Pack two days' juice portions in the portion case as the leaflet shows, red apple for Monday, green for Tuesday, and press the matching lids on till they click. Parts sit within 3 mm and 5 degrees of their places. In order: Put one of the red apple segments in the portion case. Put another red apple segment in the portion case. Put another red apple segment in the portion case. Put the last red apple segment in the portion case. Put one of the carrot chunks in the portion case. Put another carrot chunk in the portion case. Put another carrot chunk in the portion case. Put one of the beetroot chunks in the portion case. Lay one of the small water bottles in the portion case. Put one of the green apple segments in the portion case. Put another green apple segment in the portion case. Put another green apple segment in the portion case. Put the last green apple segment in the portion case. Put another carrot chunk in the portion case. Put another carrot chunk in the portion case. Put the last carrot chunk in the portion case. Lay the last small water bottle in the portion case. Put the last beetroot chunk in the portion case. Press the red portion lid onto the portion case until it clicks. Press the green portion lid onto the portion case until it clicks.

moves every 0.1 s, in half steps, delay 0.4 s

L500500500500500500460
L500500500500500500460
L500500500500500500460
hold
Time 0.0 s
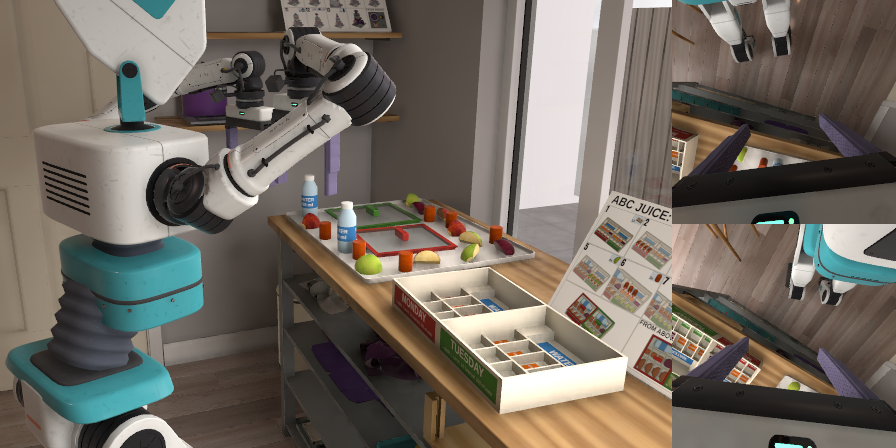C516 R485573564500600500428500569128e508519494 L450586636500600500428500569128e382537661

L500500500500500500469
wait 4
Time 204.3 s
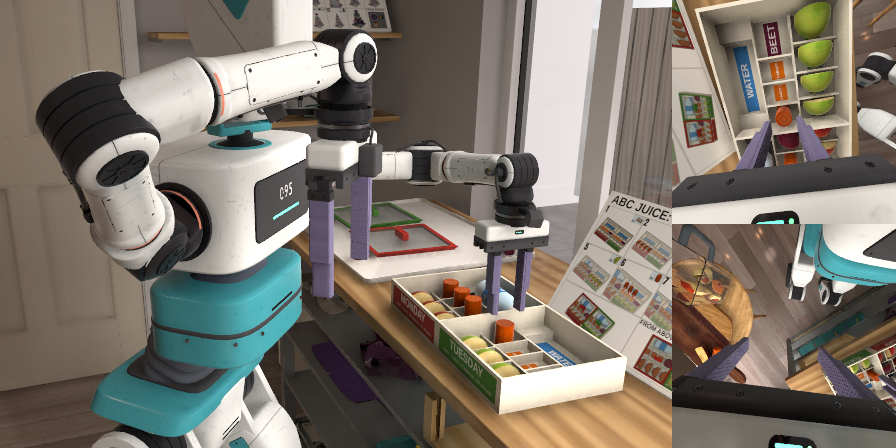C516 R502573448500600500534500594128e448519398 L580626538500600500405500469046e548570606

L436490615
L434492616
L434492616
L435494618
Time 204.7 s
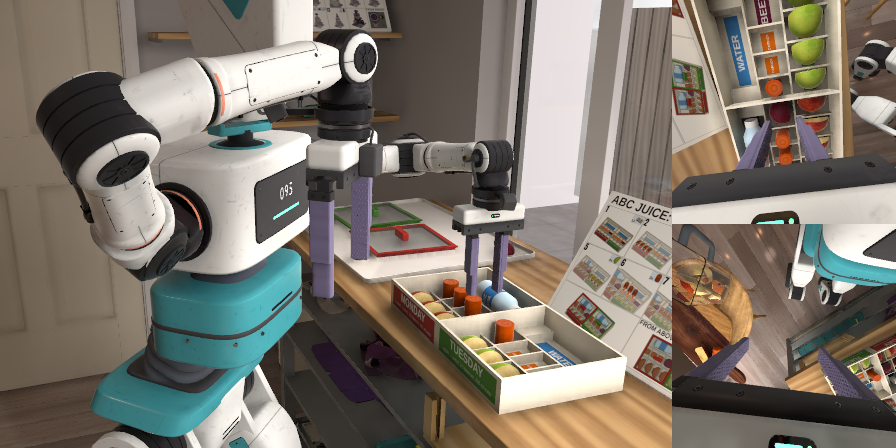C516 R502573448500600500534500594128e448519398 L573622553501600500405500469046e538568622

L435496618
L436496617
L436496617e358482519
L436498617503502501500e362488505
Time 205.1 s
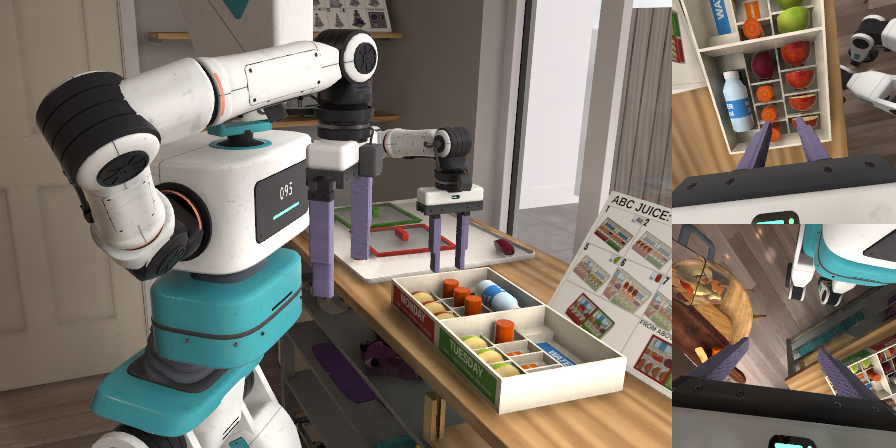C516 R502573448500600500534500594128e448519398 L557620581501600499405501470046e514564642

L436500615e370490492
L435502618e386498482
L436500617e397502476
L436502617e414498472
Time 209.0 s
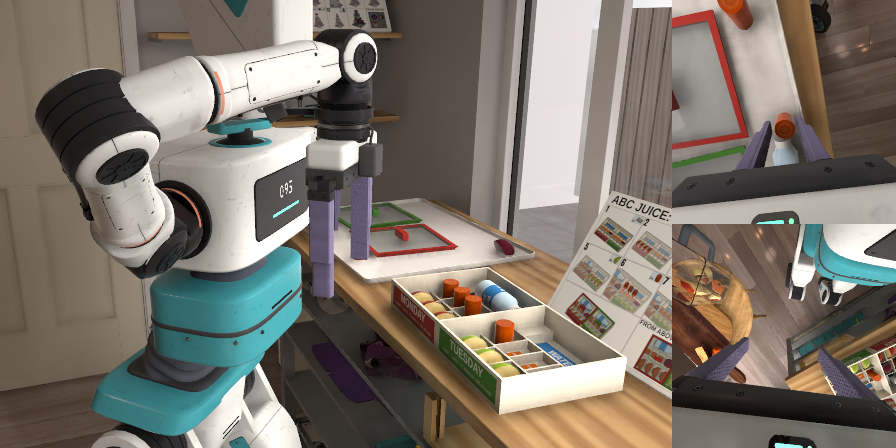C516 R502573448500600500534500594128e448518398 L493637700500600499404500473046e444565644

hold
L500490500e500504500
L500478500
L500454500
L499430498
L504424492
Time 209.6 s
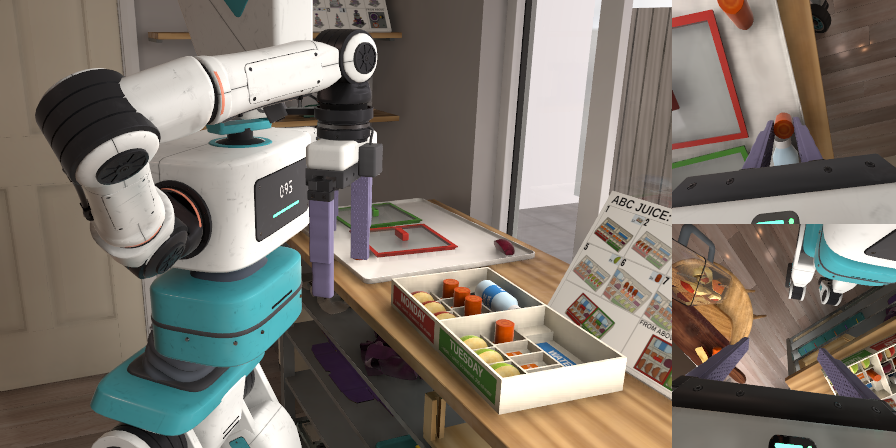C516 R502573448500600500534500594128e448518398 L493637700500600499404500473034e444565644

L511432482
L523454456e489484493
L539474428e482496489
L554484403500500500500e482498489
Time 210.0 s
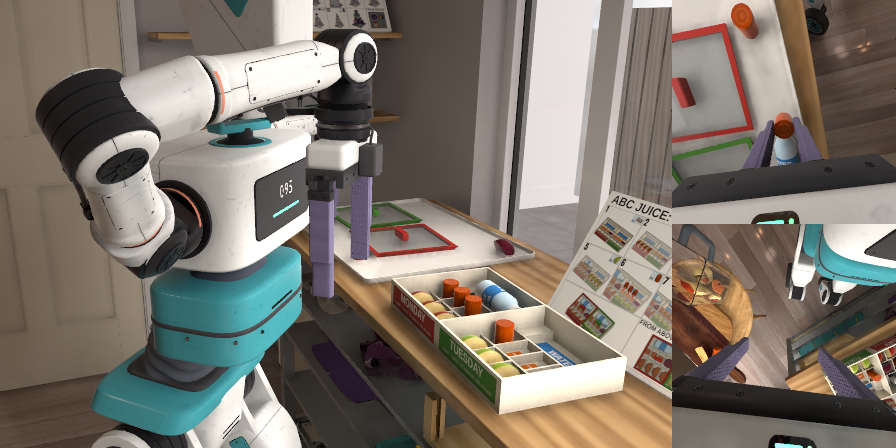C516 R502573448500600500534500594128e448518398 L493625700500600500404500473034e444561643

L560486386e489496493
L564490379e500498500
L564492379497498499500e513496506
L566492378e528496514
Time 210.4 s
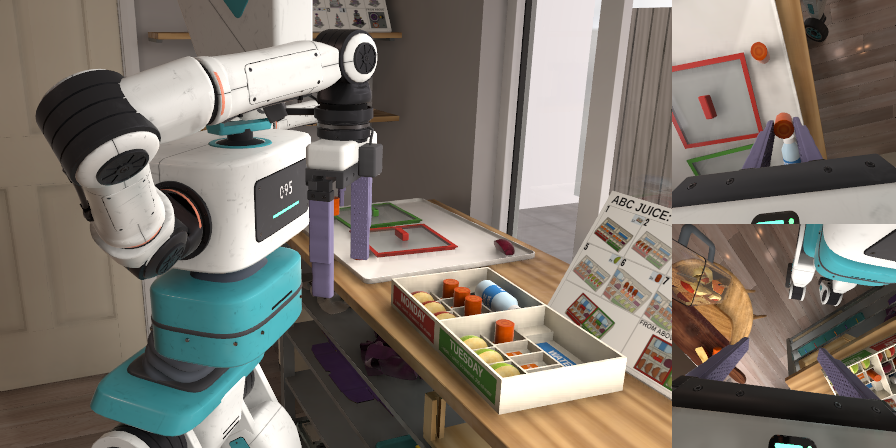C516 R502573448500600500534500594128e448519398 L499616688500600500404500473034e441557642

L566494378e541498520
L568496377e553496524
L567496375e569494527
L567496375e584496528
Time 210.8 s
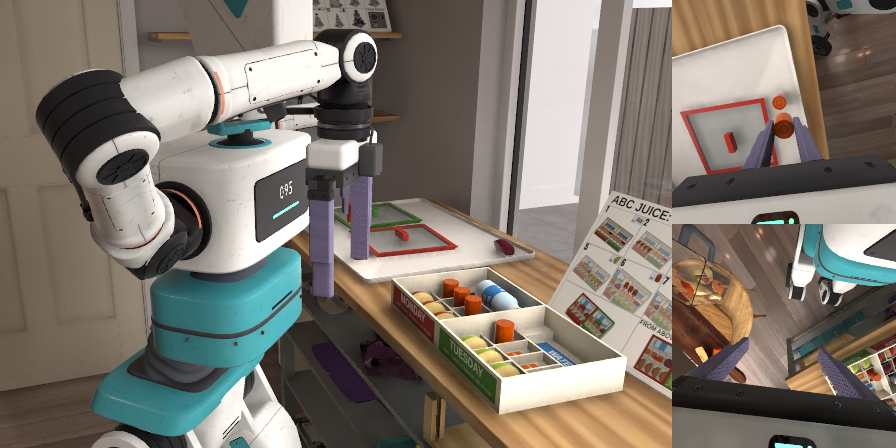C516 R502573448500600500534500594128e448519398 L513614661500600501404500472034e441556641

L568498377497498499500e602498526
L568500377e622508522
L567500375
L565502376
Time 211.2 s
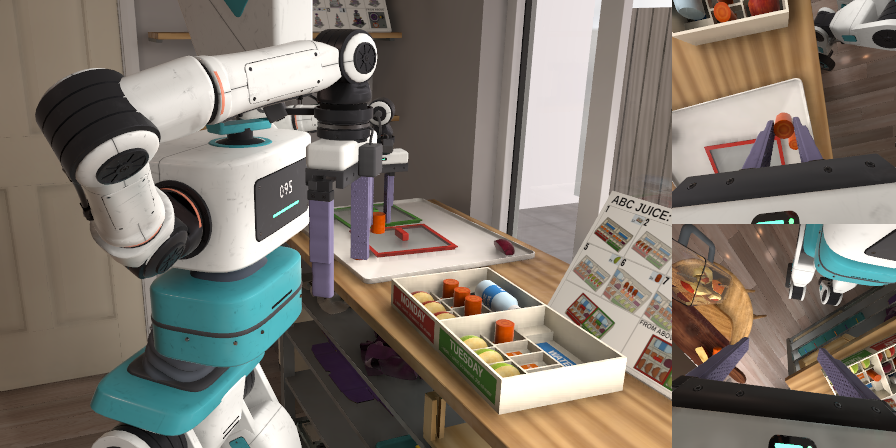C516 R502573448500600500534500594128e448518398 L527612634500600501404500472034e452554646

L566502378
L568502377
L566504378
L566506378500498500500
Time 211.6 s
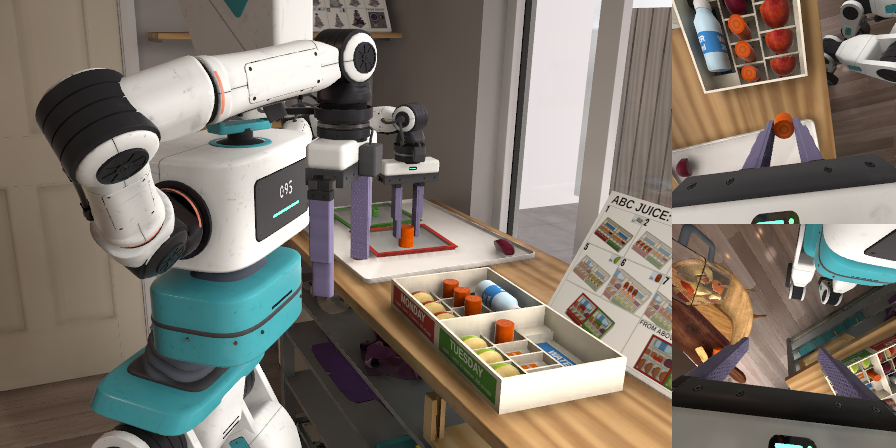C516 R502573448500600500534500594128e448518398 L542612607500600501404500471034e478555651

L565506376e632534410
L565506376
L565506376e595502400
L564510377497500499500e578484399
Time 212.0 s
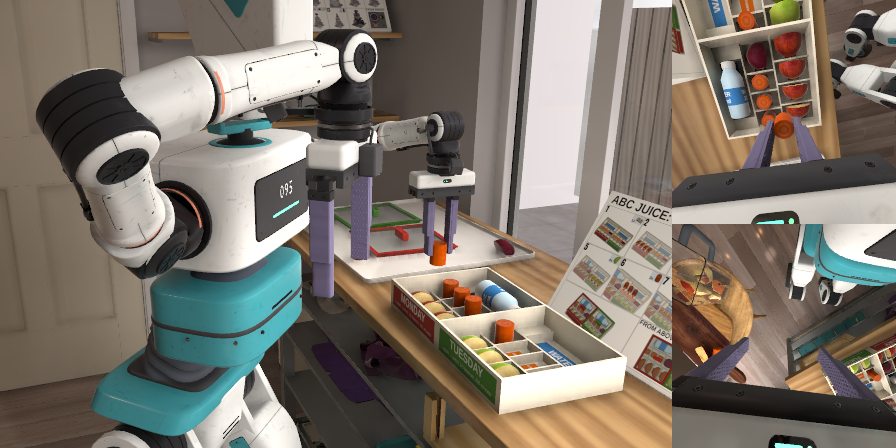C516 R502573448500600500534500594128e448518398 L556613580499600501404499471034e513564643

L565512381e564482398
L560516391
L554520403499500496500
L540520431
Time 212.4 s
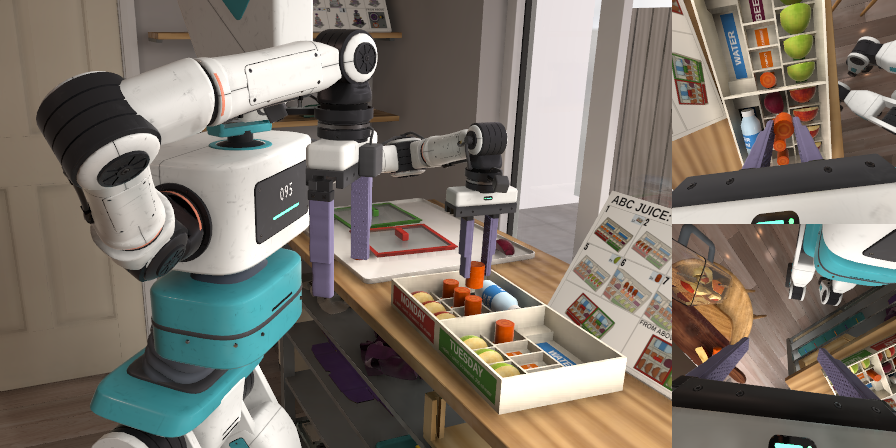C516 R502573448500600500534500594128e448519398 L568615556498600501405499470034e540569620

L522520461
L511514483
hold
hold
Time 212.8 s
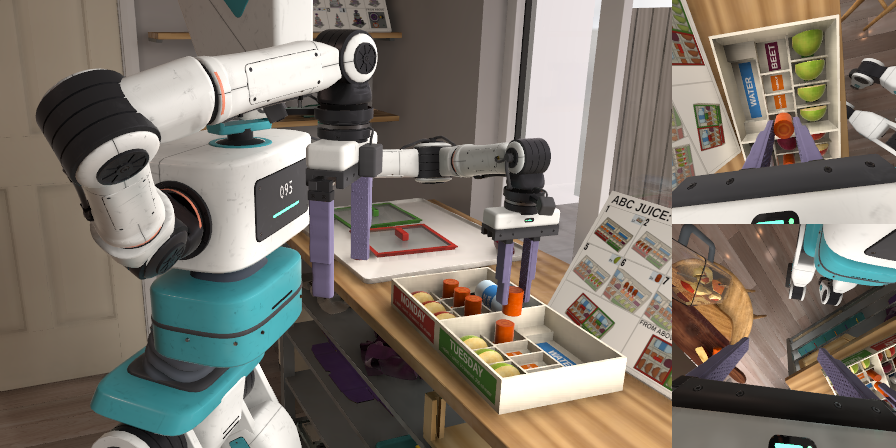C516 R502573448500600500534500594128e448519398 L582618529499600501405499469034e552567597

hold
L503514497
L505528496
L503546497
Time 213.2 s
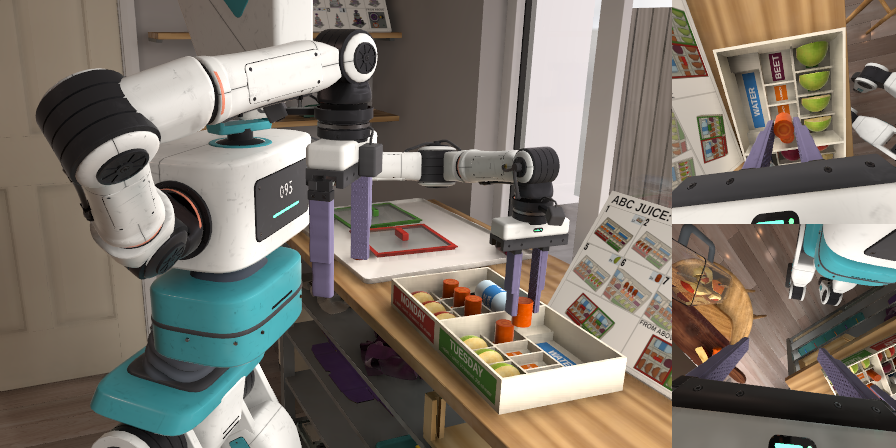C516 R502573448500600500534500594128e448519398 L584621526500600500405500469034e553568592

L502558499497500499500
L500556500
L500544500
L500528500
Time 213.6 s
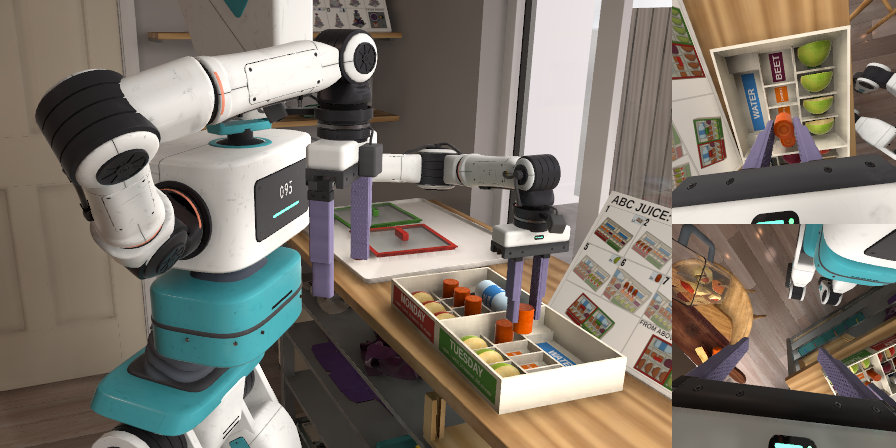C516 R502573448500600500534500594128e448519398 L585625525500600500405500470034e553569592

L500516500
L500506500
L500502500
hold
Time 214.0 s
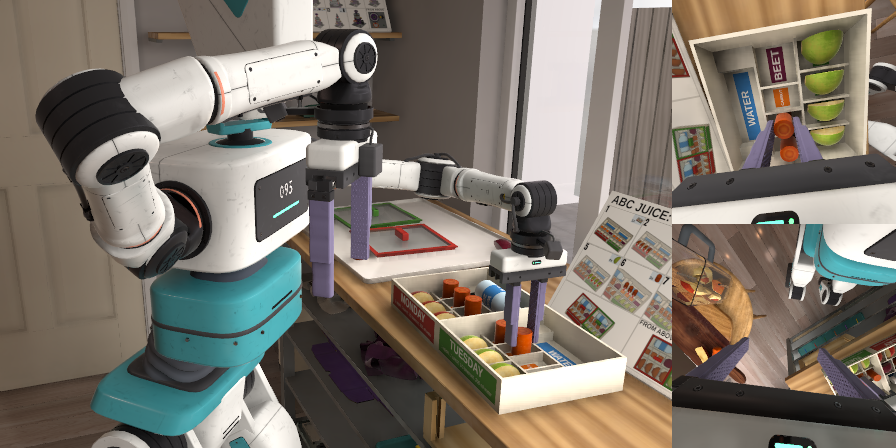C516 R502573448500600500534500594128e448519398 L585636525500600499405500470034e552574593

hold
L496500501503498501500
L495500504
L497500503
L499500503
hold
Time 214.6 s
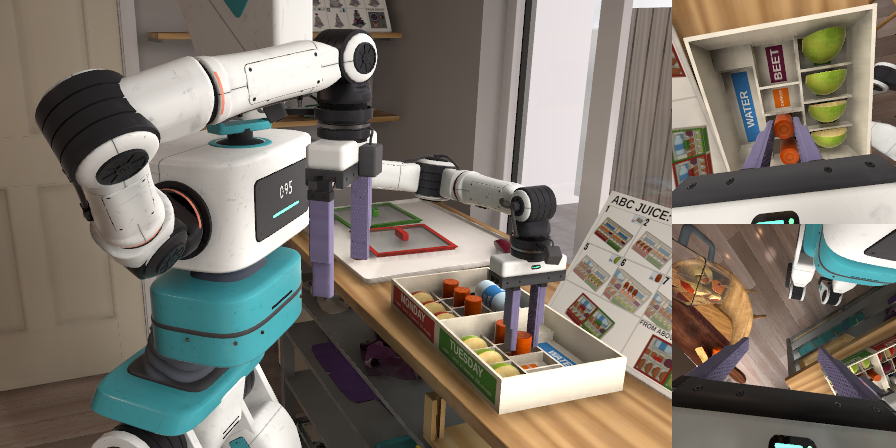C516 R502573448500600500534500594128e448519398 L585638525500600500405500469034e552575593

hold
L500500500500500500512
hold
hold
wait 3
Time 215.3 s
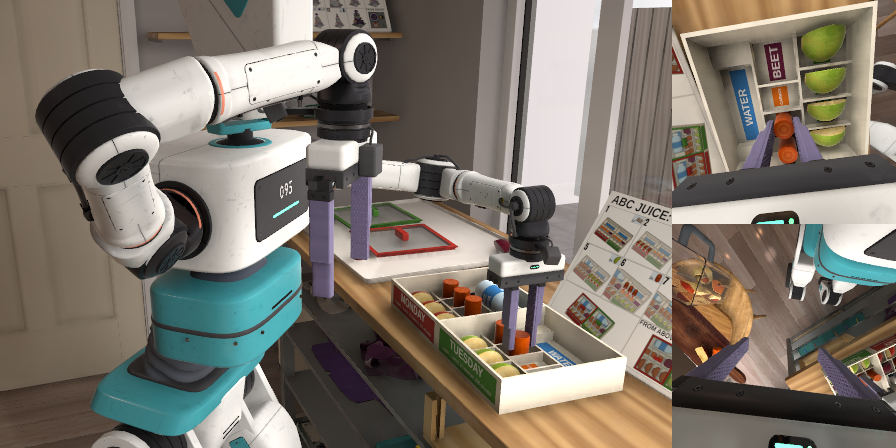C516 R502573448500600500534500594128e448519398 L584638526500600500405500469034e552575593

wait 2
L500490500
L500478500
L500458500
L499444503
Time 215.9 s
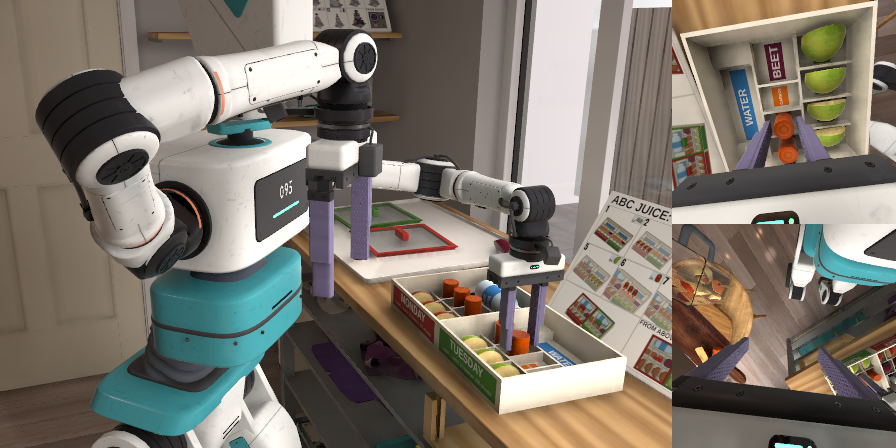C516 R502573448500600500534500594128e448519398 L584638526500600500405500469046e552575593

L494448513
L484462529
L471474557
L456482581
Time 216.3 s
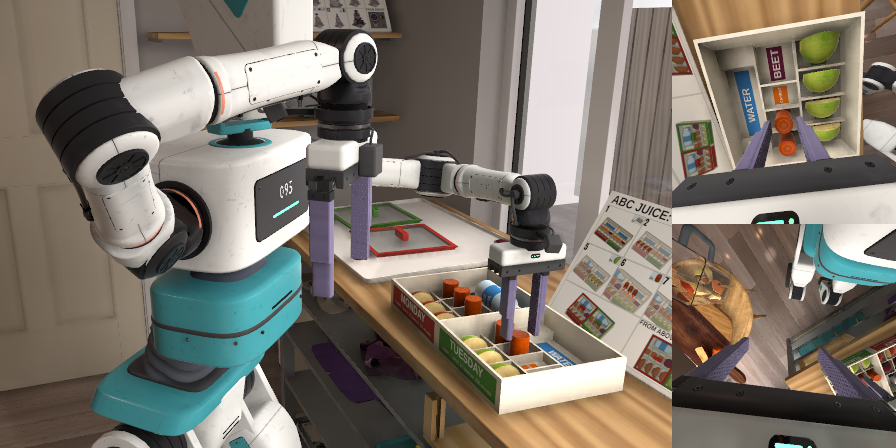C516 R502573448500600500534500594128e448519398 L584631526500600500405500469046e552573593

L446486603
L440488614501502502500
L437490619
L435492619
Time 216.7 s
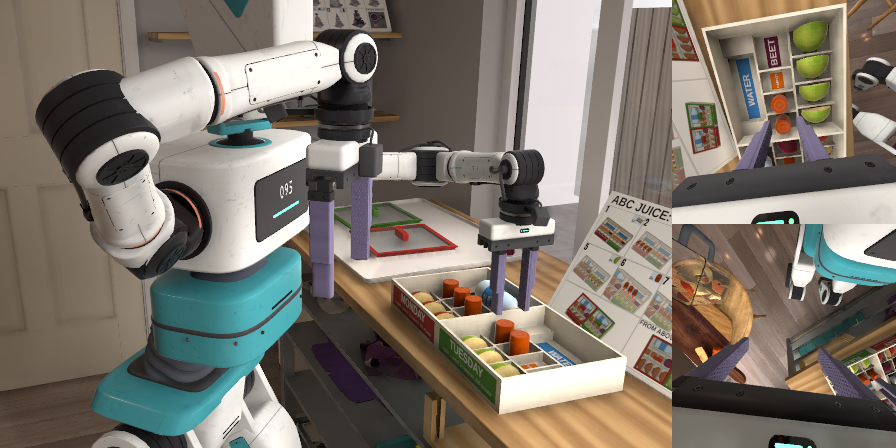C516 R502573448500600500534500594128e448519398 L579623535500600500405500469046e550569600

L435494619
L437496619
L437496619501502502500
L435498619
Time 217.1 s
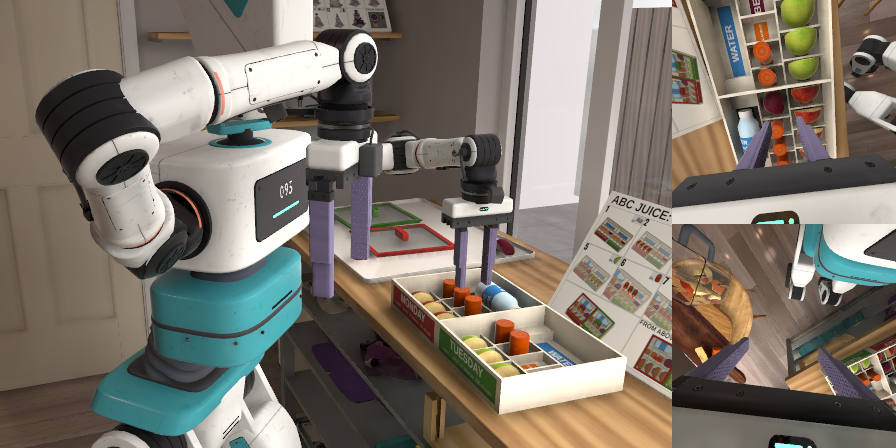C516 R502573448500600500534500594128e448519398 L566620560500600500405500470046e537568624

L435500619e355472545
L437502619e352482530
L437504619
L437504619503502501500
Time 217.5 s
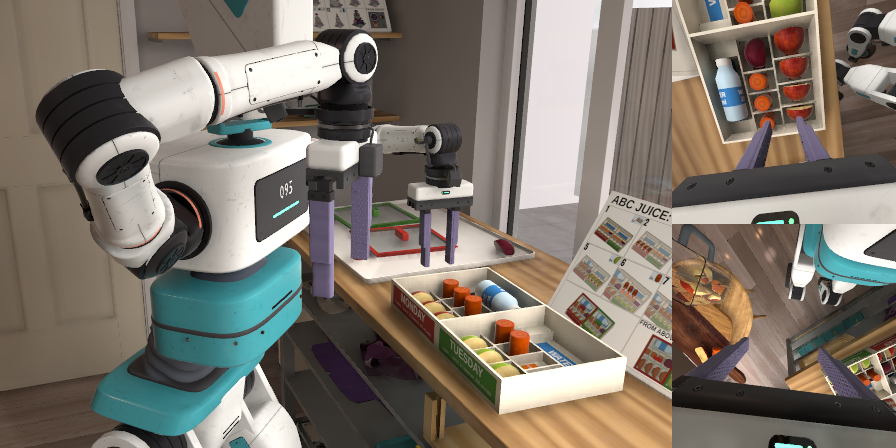C516 R502573448500600500534500594128e448519398 L552619587500600500404500470046e511563644

L437506619
L437508619e387496478
L438510621e404506474
L439514618e423506473
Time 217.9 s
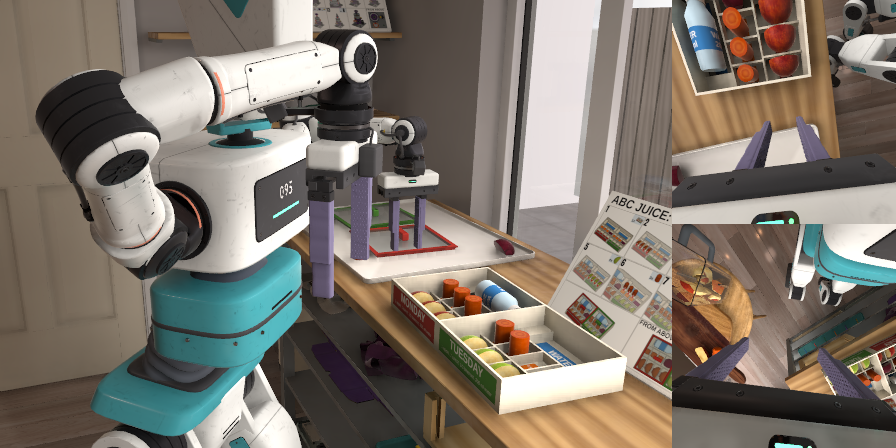C516 R502573448500600500534500594128e448519398 L538620613500600499404500471046e477558651

L443520606501502502500e444504477
L451522591e460504482
L467522564
L481520538
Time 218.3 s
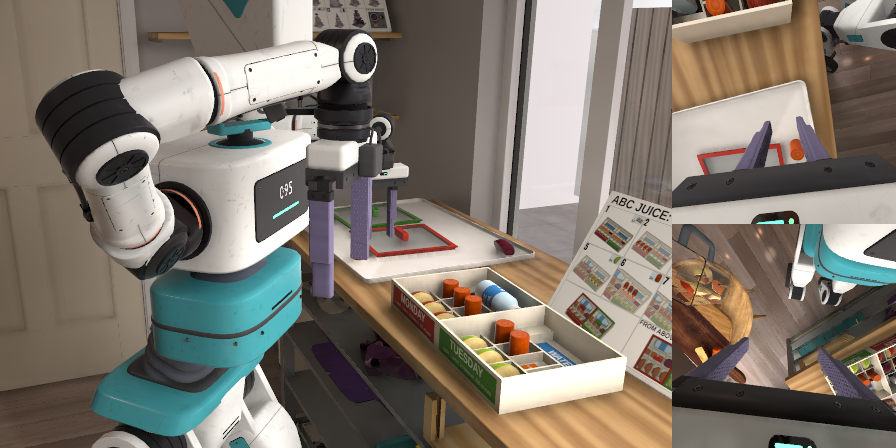C516 R502573448500600500534500594128e448519398 L525622640500600500404500471046e452557647

L493514517
L499506504502500499500
hold
hold
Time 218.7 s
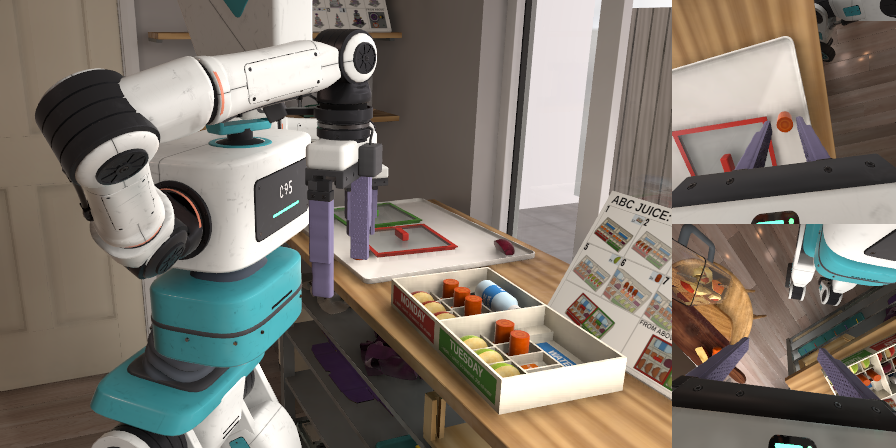C516 R502573448500600500534500594128e448519398 L515627657500600499404500472046e442558642

hold
L502508499
L502518499
L503526501
L503530501
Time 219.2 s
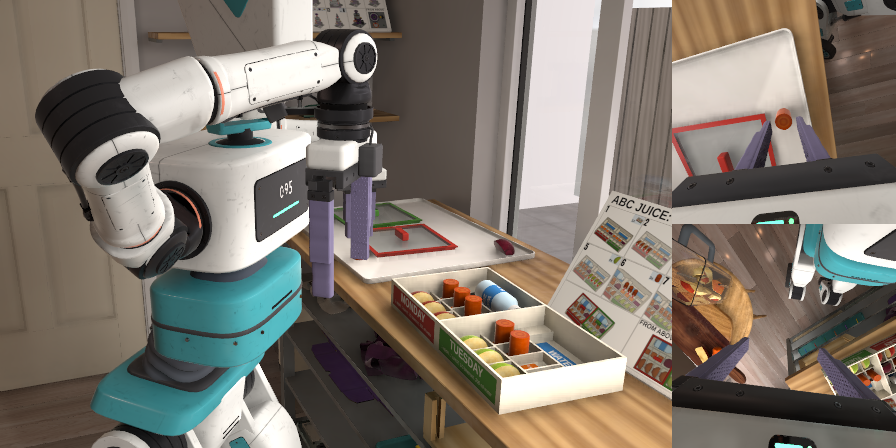C516 R502573448500600500534500594128e448519398 L515628658500600500404500472046e441559642

L500530500
L500524500e503510501
L500516500e503508501
L502510499e503506501
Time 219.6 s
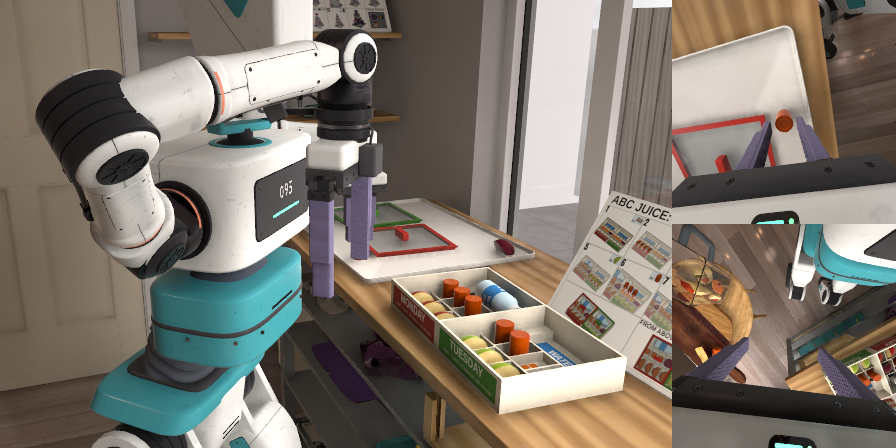C516 R502573448500600500534500594128e448519398 L515632658500600500404500472046e442559642

hold
hold
hold
L498500501500500500485
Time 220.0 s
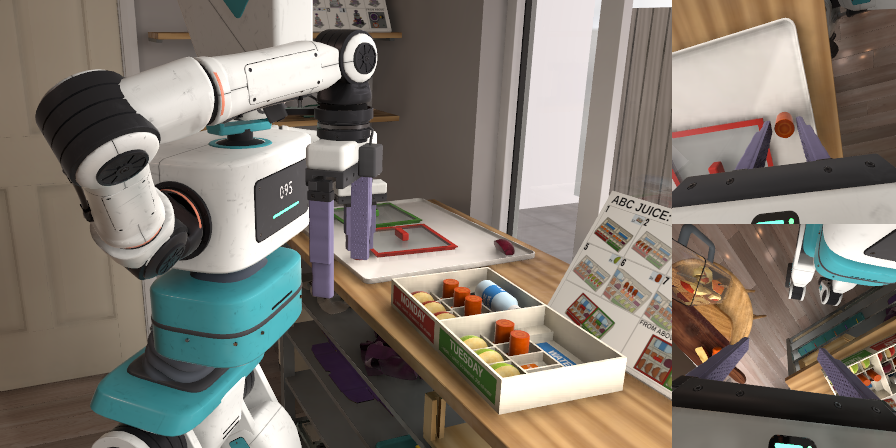C516 R502573448500600500534500594128e448519398 L515637658500600500404500472046e442561643

hold
L500500500
hold
hold
hold
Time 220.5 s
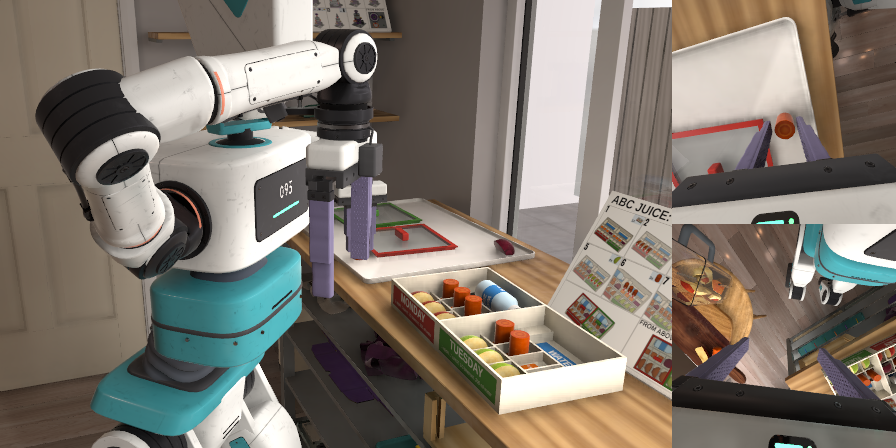C516 R502573448500600500534500594128e448519398 L515637658500600500404500472046e442561643

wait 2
L500490500
L499478498
L501452496
L505428490e502482499
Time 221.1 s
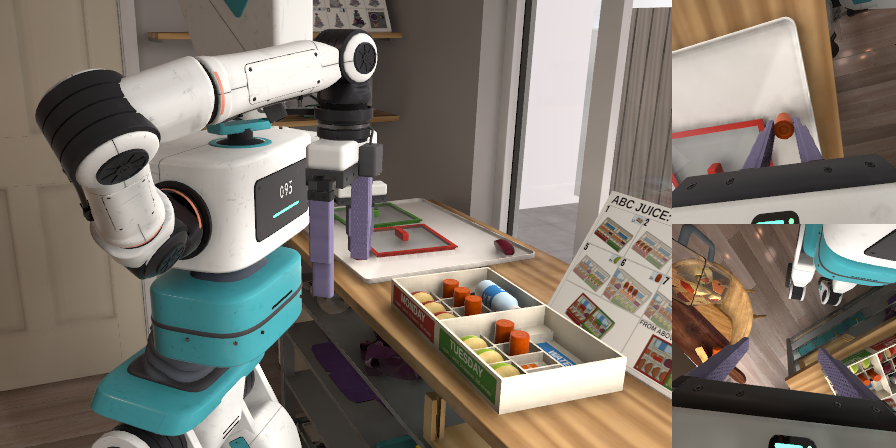C516 R502573448500600500534500594128e448519398 L515638658500600500404500472034e442561643

L517420469e512484504
L529426443e522482509
L545448415e542486517
L556470392e559492524
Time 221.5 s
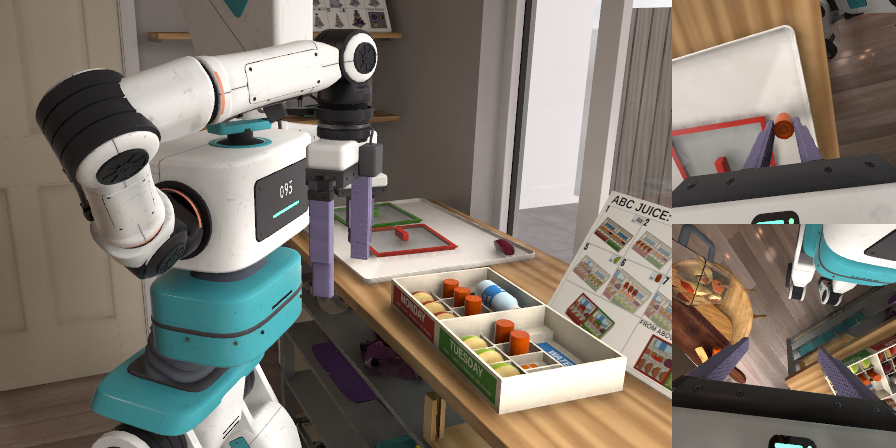C516 R502573448500600500534500594128e448519398 L516630658500600500404500472034e442559642

L561484382e579498528
L562490377498498501500
L564492377
L564494377
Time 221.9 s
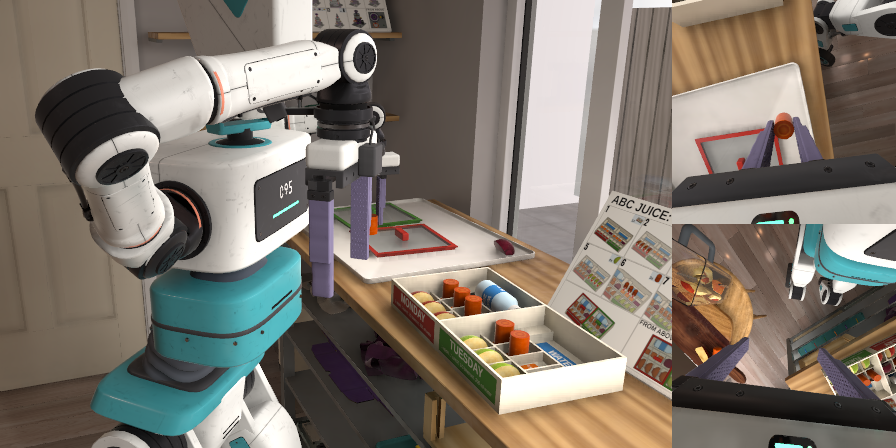C516 R502573448500600500534500594128e448518398 L523616643500600501404500472034e447556644

L564496377
L564496377
L565498376499498498500
L564500379
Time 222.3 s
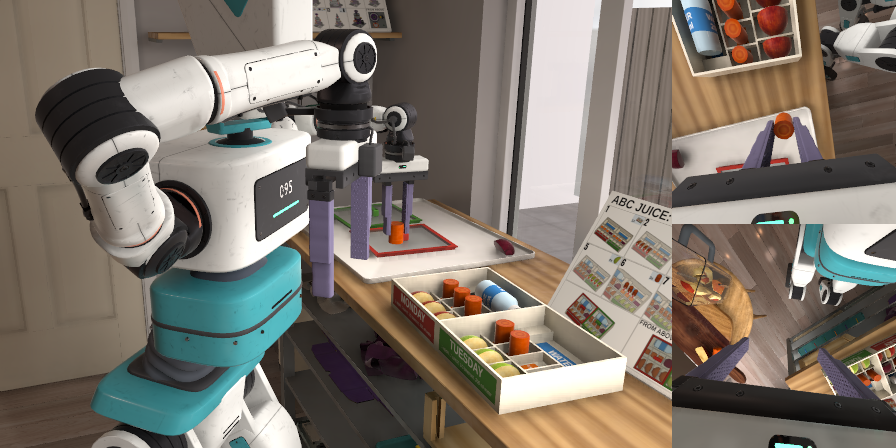C516 R502573448500600500534500594128e448518398 L537613616499600501404500471034e468555650

L562500377
L564502377497500499500e634532416
L564504377
L563504375e600510402
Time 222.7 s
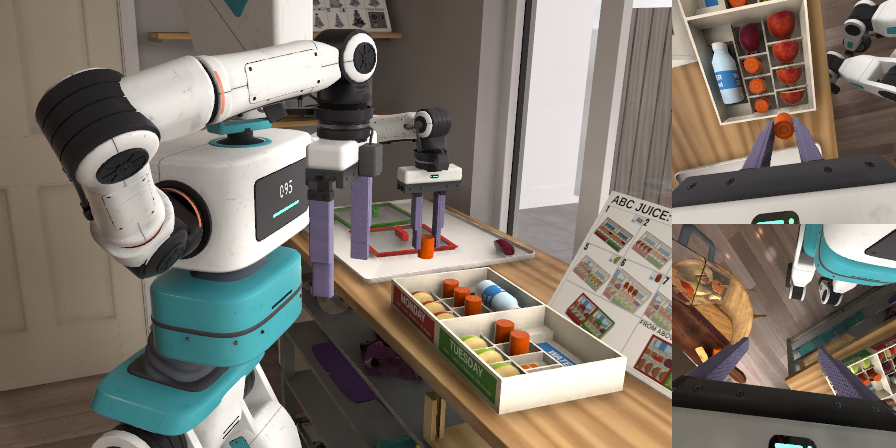C516 R502573448500600500534500594128e448518398 L549612592499600501404500471034e502560647

L563506375e586488399
L564508377499498498500e573478393
L564510379e561486388
L562514379
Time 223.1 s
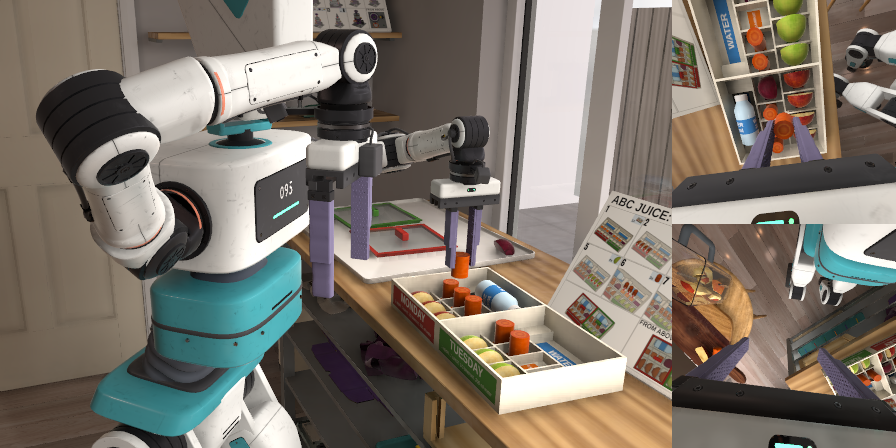C516 R502573448500600500534500594128e448519398 L564613561499600501405499470034e532568629

L557520389
L552520404
L538522432
L522520461
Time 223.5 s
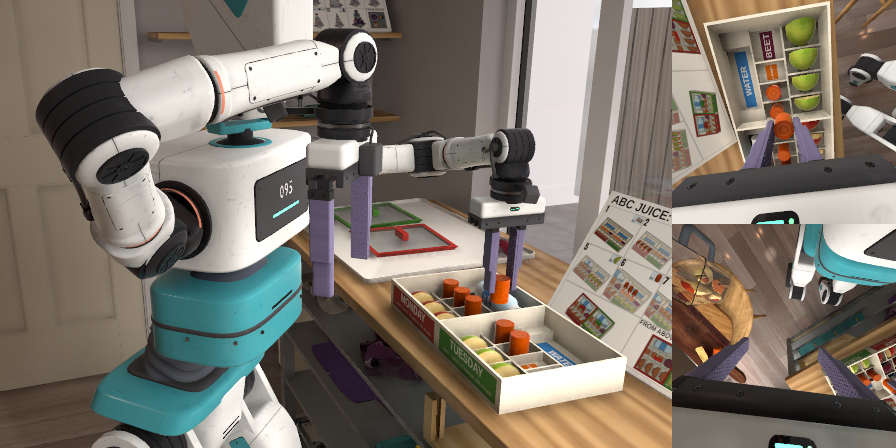C516 R502573448500600500534500594128e448518398 L576615537499600501405499469034e549565604

L514514485
L505506496
hold
hold
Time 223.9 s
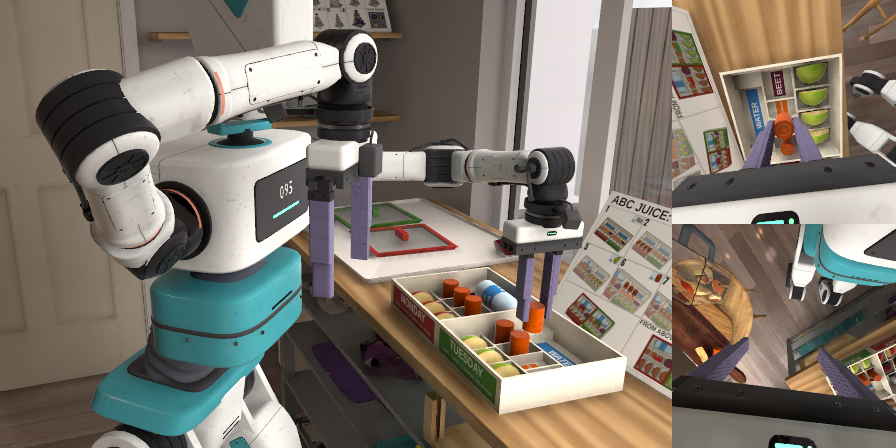C516 R502573448500600500534500594128e448519398 L587620515499600501405499469034e555566582

hold
L501514502
L501528502498500501500
L502546499
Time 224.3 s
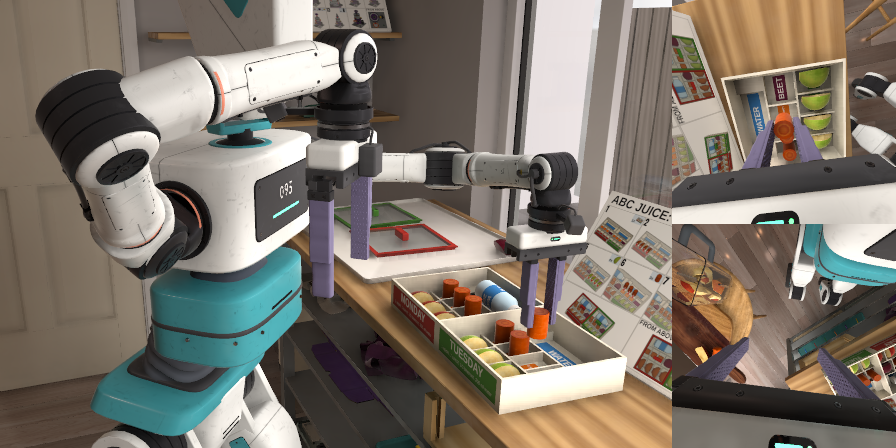C516 R502573448500600500534500594128e448519398 L588621514500600500405500469034e555566580

L502556499
L500554500
L500544500
L500530500
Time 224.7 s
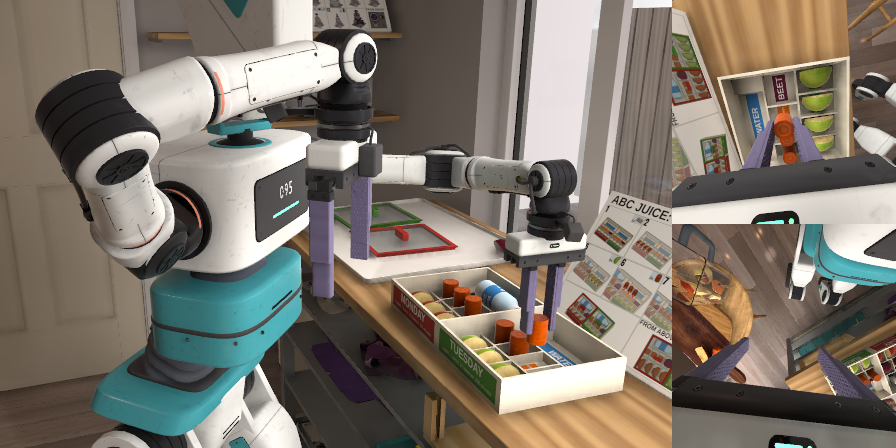C516 R502573448500600500534500594128e448519398 L588624514500600500405500469034e555568581

L500516500
L500506500
L500502500
hold
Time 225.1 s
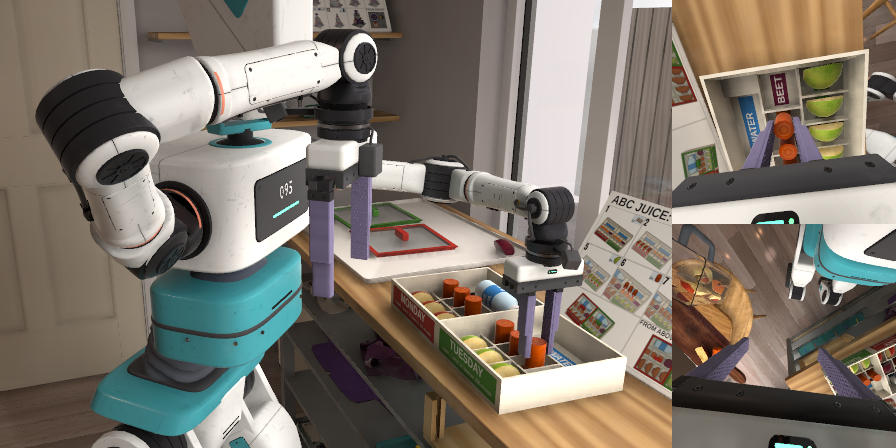C516 R502573448500600500534500594128e448519398 L588636514500600500405500469034e554573581

hold
L500500500500500500512
hold
hold
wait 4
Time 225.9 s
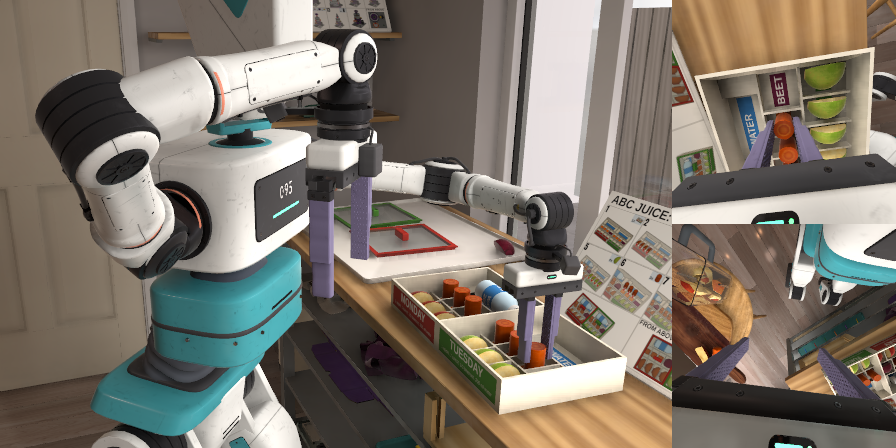C516 R502573448500600500534500594128e448519398 L588638514500600500405500469034e554574581

hold
L500490500
L500478500
L500454500
L497438503
L493440515
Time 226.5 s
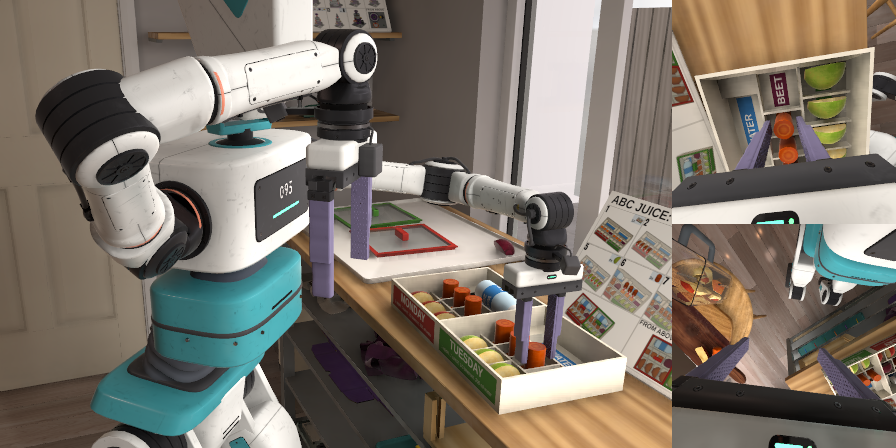C516 R502573448500600500534500594128e448519398 L588638514500600500405500469046e554574581

L485454530
L472470560
L456482587
L446488607
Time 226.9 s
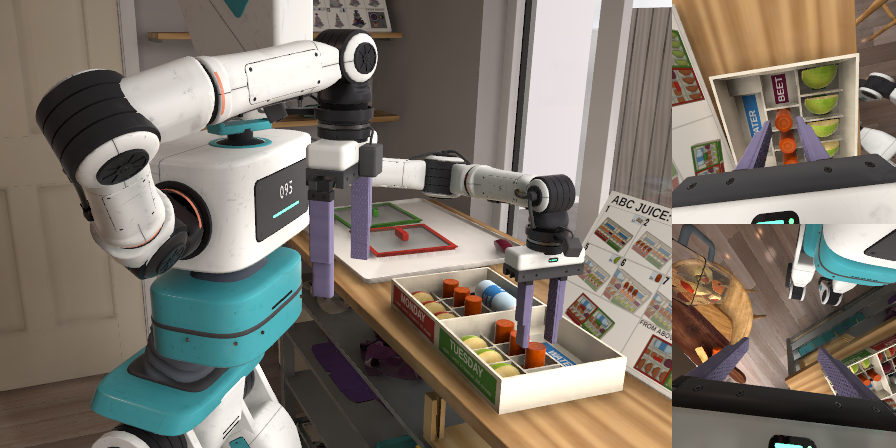C516 R502573448500600500534500594128e448519398 L588628515500600499405500469046e555570582

L440490620
L436492623
L436492623
L438494623
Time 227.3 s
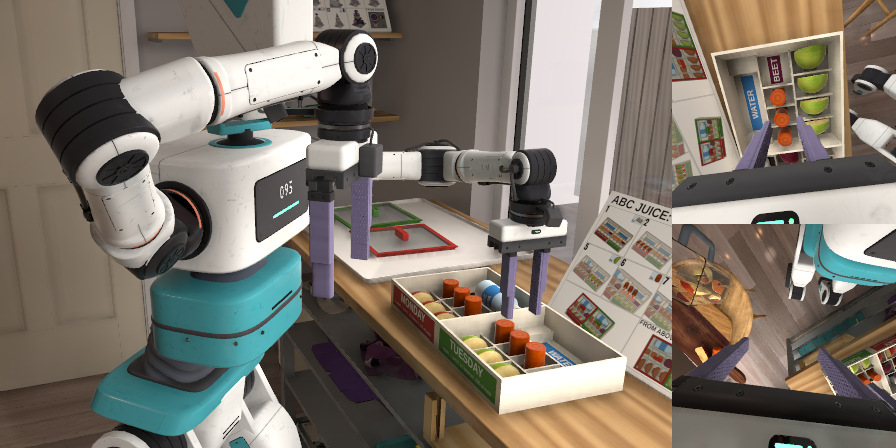C516 R502573448500600500534500594128e448519398 L582621527500600499405500469046e552568595

L438496623503502501500
L436496623
L436496623
L436498623
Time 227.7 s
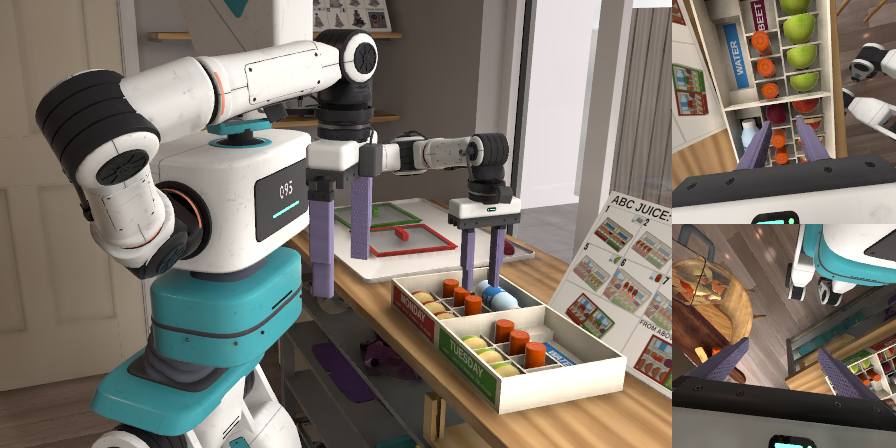C516 R502573448500600500534500594128e448519398 L569619554501600499405501469046e539567622

L438498623
L438498623e355480533
L438500623e354492518
L438500623501502502500
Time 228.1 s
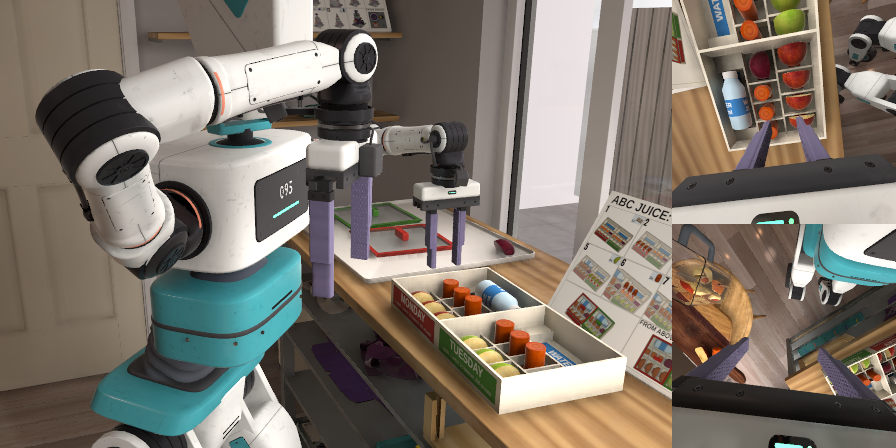C516 R502573448500600500534500594128e448519398 L555618581501600500405501470046e513563643

L438500623
L438500623
L439502624e405500475
L439504624e424510475
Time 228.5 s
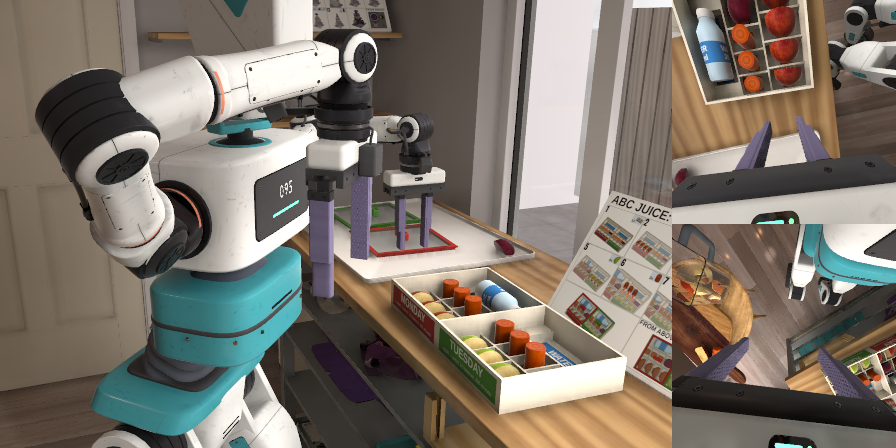C516 R502573448500600500534500594128e448518398 L542617608501600499405501470046e480559651

L439504624
L438504623
L438506623503502501500
L441508624e480504490
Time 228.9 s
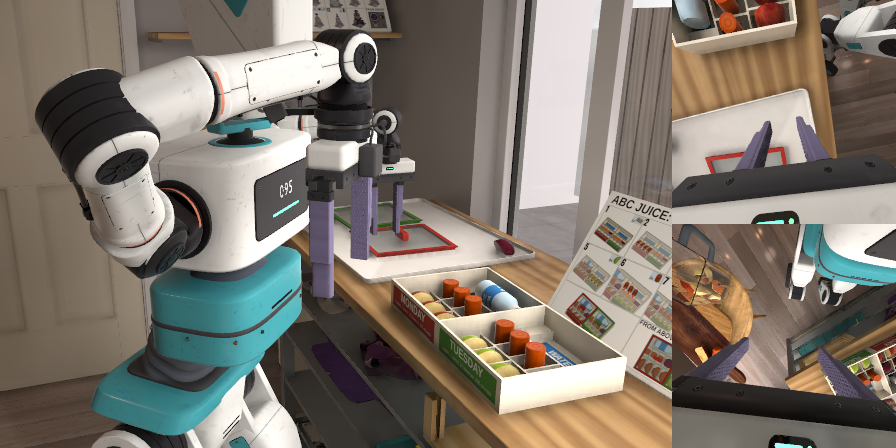C516 R502573448500600500534500594128e448519398 L530617632500600499404500471046e454558647

L441508624e492506496
L439510624e503504501
L440512622e513502506
L447516611e523502511
